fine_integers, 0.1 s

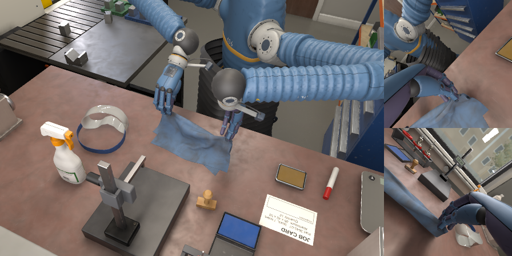R 564 407 93, 19 17 -97, 72 65 25, 0, tips 14 30 144, 22 43 142, 7 43 143, -10 41 138. L 417 574 92, 15 14 -98, 73 66 20, 0, tips 15 -31 144, 22 -43 142, 7 -43 143, -10 -41 138. Camera 782 1090 769, -28 -63 -73, -93 37 4
56380,40744,9287,12203,27602,3569,0,1402,2975,14429,2207,4328,14212,655,4268,14288,-1033,4132,13763,41721,57439,9231,12360,27818,2859,0,1455,-3074,14434,2198,-4343,14159,659,-4275,14315,-1032,-4131,13762

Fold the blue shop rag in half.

53783,38345,6490,12004,27139,4780,37,1573,4670,14310,2025,3583,13860,588,3660,13974,-1034,4126,13765,39030,55089,6600,12228,27514,3712,0,1561,-4766,14309,2040,-3693,13843,583,-3676,13979,-1032,-4125,13764
